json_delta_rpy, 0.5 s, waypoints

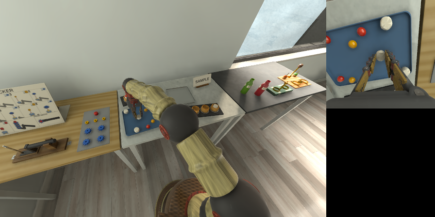R 524 452 56, 0 0 -100, -30 95 0, 29. Base. Camera 54 207 728, 64 8 -77, 13 -99 0

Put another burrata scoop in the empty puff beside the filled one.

{"arm": {"position": {"x": 23.1, "y": -72.7, "z": 54.5}, "rotation": {"roll": 0.1, "pitch": 0.2, "yaw": -1.6}, "grip": 0.21}, "base": {"forward": -0.1, "left": 0.0, "turn_left": 0.0}}
